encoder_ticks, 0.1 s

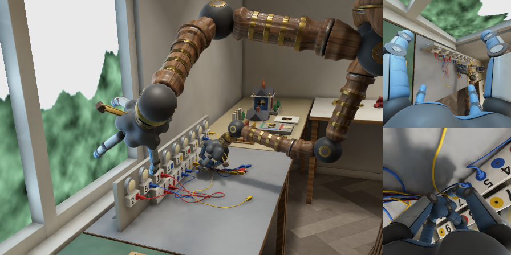R joints -41 13 54 92 0 -60 -16, 788 -275 41, 64 0 -76, 76 0 64, 0, tips 0 18 152, 13 0 177, 0 -24 110, -13 0 177. L joints -5 103 112 104 -61 -114 57, 704 455 439, 61 -61 -51, 56 -13 82, 195, tips 0 110 179, 110 0 179, 0 -110 179, -110 0 179. Torso joints 423. Base. Camera 186 1276 747, 37 -88 -29, -93 -38 -3
1587,2201,2658,3090,2045,1361,1861,0,0,18,152,13,0,177,0,-24,110,-13,0,177,1994,3220,3317,3234,1352,754,2701,195,0,110,179,110,0,179,0,-110,179,-110,0,179,423,0,0,2048

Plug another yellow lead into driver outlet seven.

1598,2218,2656,3073,2038,1372,1858,0,0,23,147,-5,0,166,0,-26,114,4,0,166,1994,3220,3317,3233,1352,754,2701,195,0,110,179,110,0,179,0,-110,179,-110,0,179,423,0,0,2048
